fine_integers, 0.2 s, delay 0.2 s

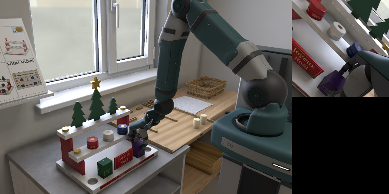R 99 -442 873, -2 2 -100, 8 -100 -2, 28, tips 15 17 124, 15 77 125, 6 44 71. Base. Camera 763 224 1439, -68 -65 -35, -70 72 3
9867,-44152,87307,-31205,-1243,285,2830,1523,1693,12434,1529,7655,12490,641,4390,7064,0,0,0

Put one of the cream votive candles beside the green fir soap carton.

12434,-42067,92092,-31147,-2486,503,3183,1530,1406,12434,1533,7952,12490,641,4314,7343,18,0,2
